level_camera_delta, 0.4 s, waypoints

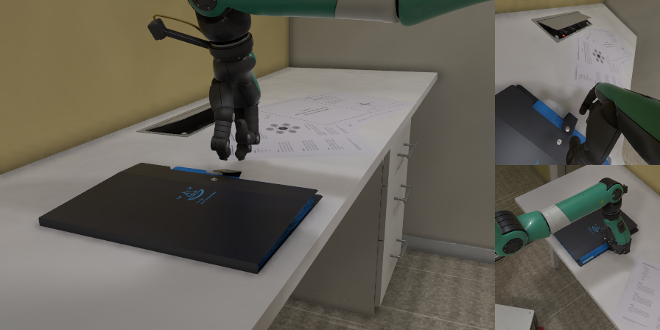R -29 248 773, -4 95 -30, 33 30 90, 33, tips 23 21 138, 24 95 139, 8 54 93. Camera 1042, -1 32 95, 100 3 0

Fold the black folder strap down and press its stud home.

R498524497493501503501t500501500i500500500m500500500
